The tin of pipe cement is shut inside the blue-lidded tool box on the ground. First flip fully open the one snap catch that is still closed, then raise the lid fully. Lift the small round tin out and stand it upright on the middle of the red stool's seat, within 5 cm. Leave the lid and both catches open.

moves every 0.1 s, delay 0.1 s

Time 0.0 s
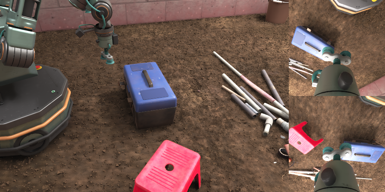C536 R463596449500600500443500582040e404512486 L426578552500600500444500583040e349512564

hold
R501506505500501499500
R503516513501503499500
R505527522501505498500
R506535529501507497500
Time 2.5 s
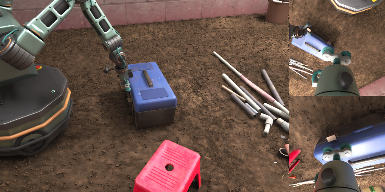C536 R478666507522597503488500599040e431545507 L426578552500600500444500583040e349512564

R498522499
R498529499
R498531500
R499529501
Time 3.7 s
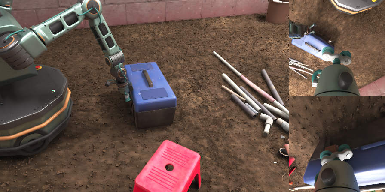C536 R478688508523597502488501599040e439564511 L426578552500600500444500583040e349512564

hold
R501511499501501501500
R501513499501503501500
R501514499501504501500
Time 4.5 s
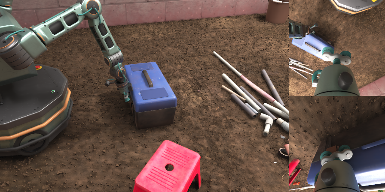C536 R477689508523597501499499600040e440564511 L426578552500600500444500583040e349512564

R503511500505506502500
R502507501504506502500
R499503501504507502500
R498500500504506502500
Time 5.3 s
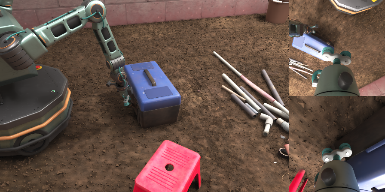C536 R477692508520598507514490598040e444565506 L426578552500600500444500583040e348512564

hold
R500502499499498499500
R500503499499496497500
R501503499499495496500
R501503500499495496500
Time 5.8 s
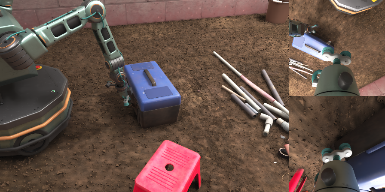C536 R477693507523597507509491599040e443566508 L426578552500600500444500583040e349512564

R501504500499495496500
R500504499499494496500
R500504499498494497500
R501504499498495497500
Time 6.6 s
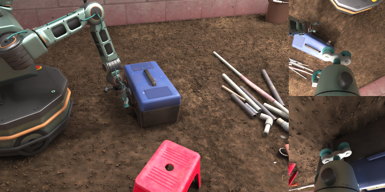C536 R477695507533594507493495600040e441570513 L426578552499600500444500583040e349512564

R501504500499495496500
R501504500499495496500
R502504500499494496500
R502503500499494496500e501506501
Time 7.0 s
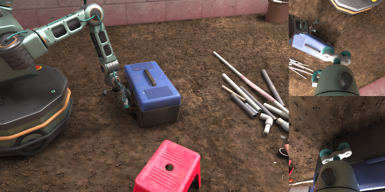C536 R477697507538592508485498599040e439573515 L426578552500600500444500583040e349512564

R500503502499495496500e503504498
R499502505499495496500
R496500516501494494500e500501500
R494496526502494491500e497499503
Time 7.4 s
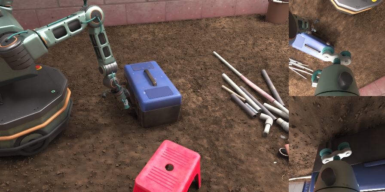C536 R476697509544589510477500597040e440574515 L426578552500600500444500583040e349512564

R501488523503496489500e497496502
R508480514504498487500e499491498
R511479506504499488500
R511482502503500491500
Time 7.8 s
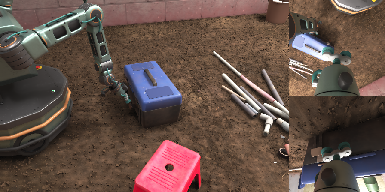C536 R478691516558580516473500596040e439571515 L426578552499600500444500583040e348513564

R507489500502500495500
hold
R500500500
hold
R500501500 L500502500
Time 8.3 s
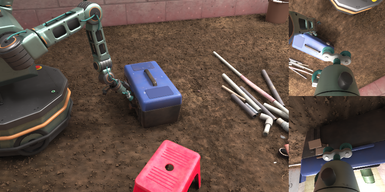C536 R480688516562577518473500596040e438570515 L426578552500600500444500583040e348513564

R502506500 L503512502500501499500
R504511499500499500500 L507525505501502497500
R504513499 L511538507502504496500
R503511500 L513546508502505495500
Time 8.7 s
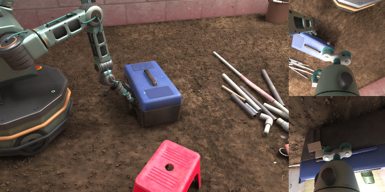C536 R481692516562577518472500596040e440573515 L429588554503600501447500585040e352515567

R502506503 L514550510502505494500
R500502506 L514550510501504494500
R496500512500500499500 L514549509501504494500
R494500516e498503503 L514550509502505494500
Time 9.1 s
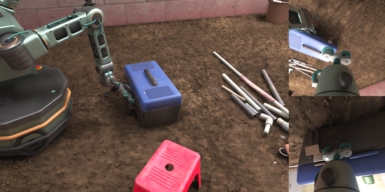C536 R481693519562576518472500596040e439575516 L435610558511599503453503588040e361522573

R494500519501500498500e502502499 L514550509502505494500
R496500520501500497500e499504502 L514550509502505494500
R496501520501500497500e495506506 L514550509502505493500
R496500520501500496500e497505504 L514549509502505493500
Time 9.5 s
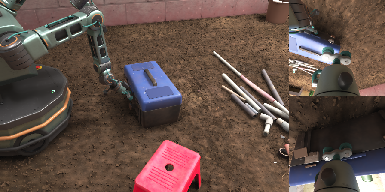C536 R479693527565574519472500596040e438577517 L441632561520598504460504592040e371532576

R497500519501500496500e502508500 L514549509502505494500
R498500517501500497500e500505501 L514549510502505494500
R498499510e498502502 L514549509502504494500
L515549509502504495500
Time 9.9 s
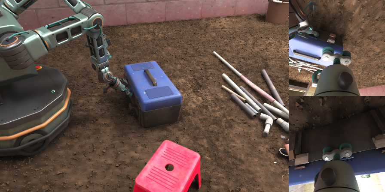C536 R478693534568571520472500596040e438579518 L447653565529596504467505594040e381546579

L515547508502503496500
R500500500 L515546506501503496500
L514544505501502497500
L514542504e512544508
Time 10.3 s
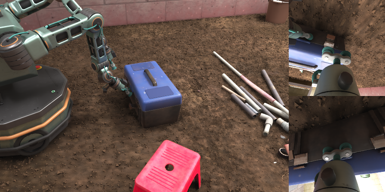C536 R478693534568571520472500596040e438579518 L454673567533594505471505596040e388563579

L513535504e509541509
L510527503
L506514501
hold
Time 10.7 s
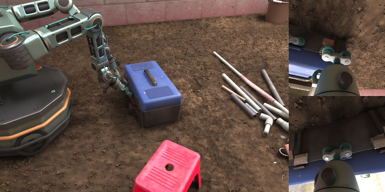C536 R478693534568571520472500596040e438579518 L458685568534594505471505596040e392576580

hold
hold
R501500500 L502507499
L504515498
R501499500 L506519497e503522499
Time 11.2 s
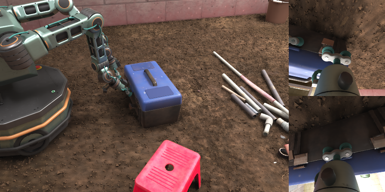C536 R479693534568571520472500596040e438579518 L459687568534594505471505596040e392579580

R502498501 L506518498e502523501
L505516500e501519501
R502499500 L504514500e501515499
L504512500
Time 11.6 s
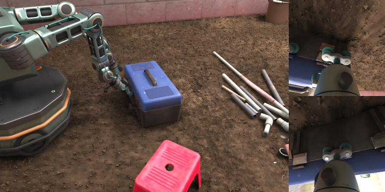C536 R479693534568571520472500596040e438578517 L461695568534594505471505596040e393588580

R501499501 L504512500
R501494501 L502509499
R501490500
R501487501
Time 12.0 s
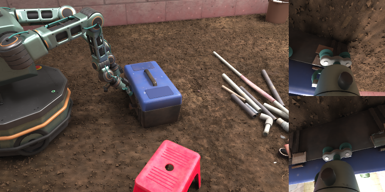C536 R479691534568571520472500596040e438576517 L462698568534594505471506596040e393591579

R502486501
R503483501
R501486500
R501492500 L500502499
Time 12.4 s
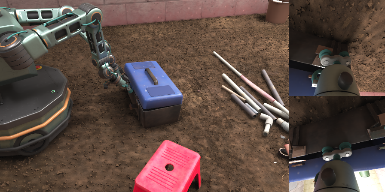C536 R480686534568571520472500596040e438571516 L462698568534594504471506596040e393591579

hold
hold
R507487501500499499500 L496490498
R513473501 L491477497
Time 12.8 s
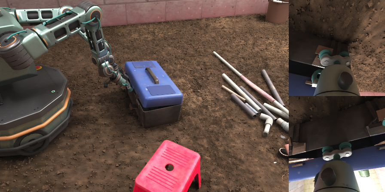C536 R480684534568571520472500596040e437569515 L462698568534594504471506596040e393589580

R518460503 L487467497
R520454506 L483462498
R523451508 L479462500
R527453508 L476464500
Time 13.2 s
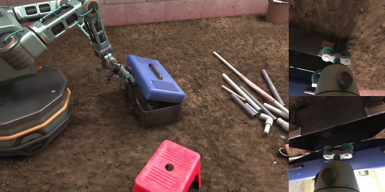C536 R488667536568570520471500596040e436553509 L456684567534594505471505596040e390573584

R531457510 L473467501
R535460511 L471469502
R538464512 L470469503
R538470512 L470469502
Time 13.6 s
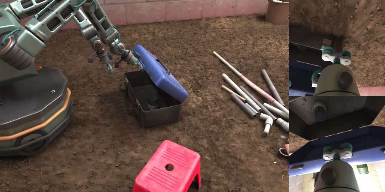C536 R502649540568571520471500596040e436545502 L444670568534594505471505596040e383557589

R536477512 L470470502e477469513
R533482510 L470471503
R531487510 L475475502
R529489510 L481480502500500500500
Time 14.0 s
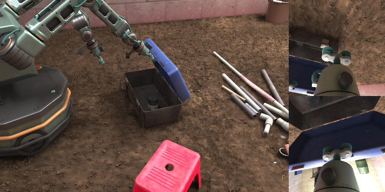C536 R517639545568571520471500596040e439547500 L431657569534594505471505596040e373544593

R527493509 L489489501
R523494507
R514497504
hold
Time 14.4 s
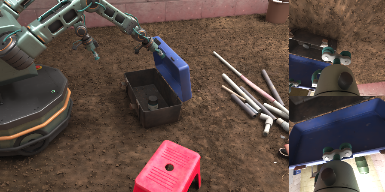C536 R528636548568571520471500596040e442552501 L427653570534594505471505596040e371542594

hold
hold
hold
hold
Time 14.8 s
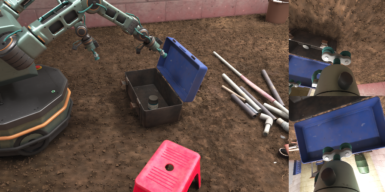C536 R529636548568571520471500596040e442552501 L427653570534594505471505596040e371542594

hold
hold
hold
R497502498499500504500
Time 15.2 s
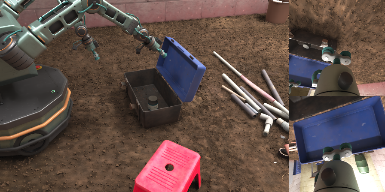C536 R529636548568571520471500596040e442552501 L427653570534594505471505596040e371542594

R493504495497500509500
R490505492496500513500
R488506490495500515500
R488507489495500516500
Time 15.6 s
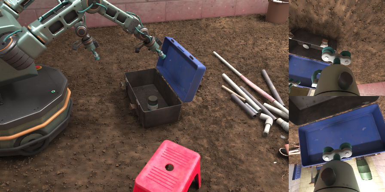C536 R525638545557580517471500596040e443551498 L427653570534594505471505596040e371542594

R487507488495500517500
R487507488495500517500
R487507489494500516500
R487508489494500516500
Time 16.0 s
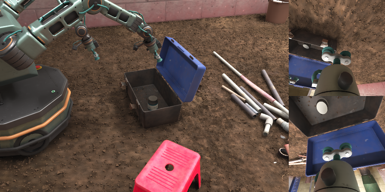C536 R519641541536593511471500596040e445552496 L427653570534594505471505596040e371542594

R488509489495500517500
R488515489495500517500
R488523489495500516500
R490535491495500513500
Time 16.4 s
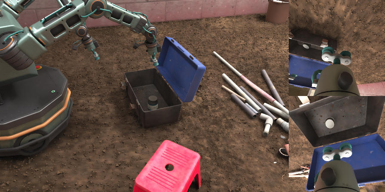C536 R514647536512599504471500596040e449559495 L427653570534594505471505596040e371542594

R493544494497500509500
R496549497
R498550499500500501500
R499550500
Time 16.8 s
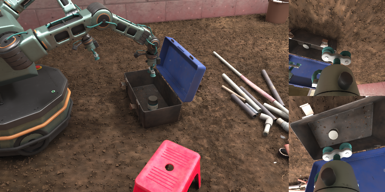C536 R511666534500600500471500596040e453574497 L427653570534594505471505596040e371542594

R500547500
R500538500
R500528500
R500515500
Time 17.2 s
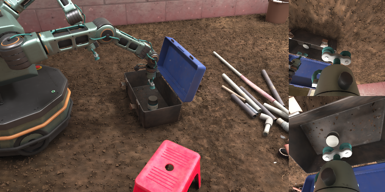C536 R511684534500600500471500596040e454588498 L427653570534594505471505596040e371542594

hold
R500499500
hold
R500501500500500500460
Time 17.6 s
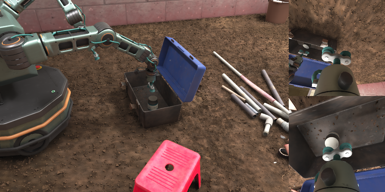C536 R511687534500600500471500596040e454589498 L427653570534594505471505596040e371542594

R501509501
R502518502
R502525502
R502526502
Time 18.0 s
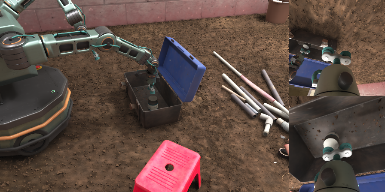C536 R512693534500600500471500596000e454598499 L427653570534594505471505596040e371542594

R502522501
R501515500
R500511500
R500509500
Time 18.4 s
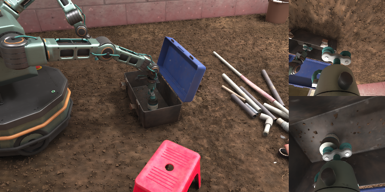C536 R512701535500600500471500596000e452608499 L427653570534594505471505596040e371542594

hold
R500503500
hold
hold
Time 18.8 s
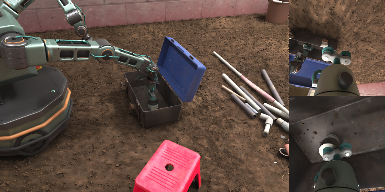C536 R512701535501600499471502596000e451610499 L427653570534594505471505596040e371542594

R500489500
R500474500
R501456501
R500448500
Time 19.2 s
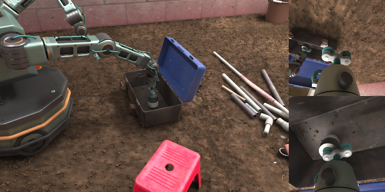C536 R512692535501600499471501596000e453597500 L427653570534594505471505596040e371542594

R500445500
R500445500
R501445498
R501447494
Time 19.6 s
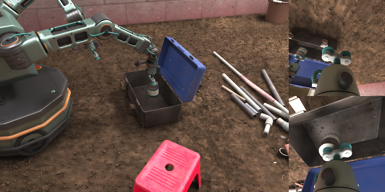C536 R512668535501600499471502596000e453575498 L427653570534594505471505596040e371542594

R502455480
R502466465
R503477455
R503486450
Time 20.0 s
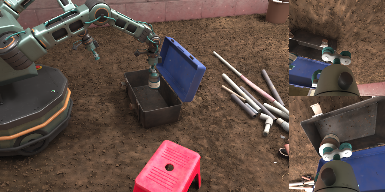C536 R513653521501600499471501596000e452558489 L427653570534594505472505596040e371542594

R503490448
R504490447
R504490448
R503491447
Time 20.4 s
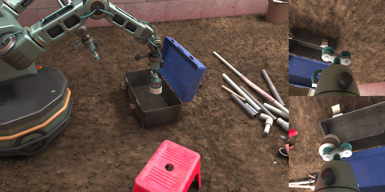C536 R514649498501600499471501596000e452549476 L427653570534594505471505596040e371542594

R503490447
R504490447
R504490448501500501500
R503491448
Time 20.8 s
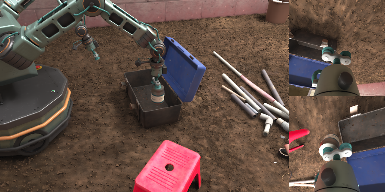C536 R515645475501600499471501596000e452544463 L427653570534594505471505596040e371542594

R503490448
R504490447
R504490447
R503491447
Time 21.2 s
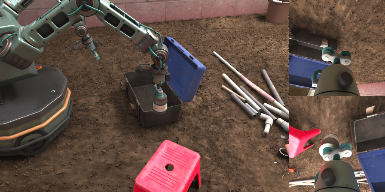C536 R516640452500600499471501596000e450541452 L427653570534594505471505596040e371542594

R503491448
R504491448
R504492447
R503493447
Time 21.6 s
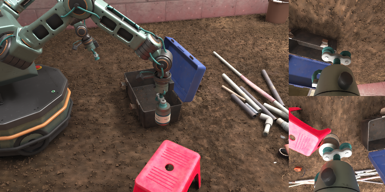C536 R517637429500600499471502596000e449541441 L427653570534594505471505596040e371542594

R503495447
R503497447
R504499447
R504501447
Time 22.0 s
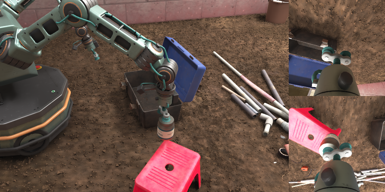C536 R518635406500600499471501596000e449546430 L427653570534594505471505596040e371542594

R503504449
R503508454
R502512465
R501515477
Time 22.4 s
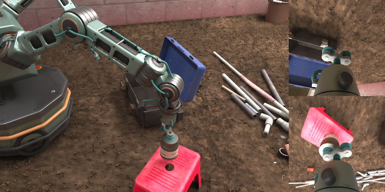C536 R519639387500600499471501596000e451555420 L427653570534594505471505596040e371542594

R500510489
hold
hold
R500499500503500501500
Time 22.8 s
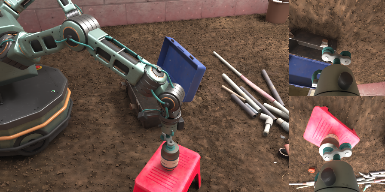C536 R519641384500600498471502596000e451558419 L427653570534594505471505596040e371542594

hold
R499501500
R499502501501500500500
R500504501
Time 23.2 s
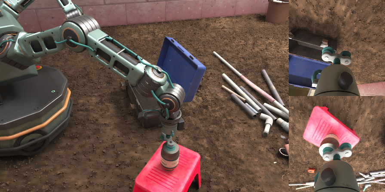C536 R519642384500600499471501596000e451558418 L427653570534594505471505596040e371542594

R500505500
R500505500
R499505500
R499505500
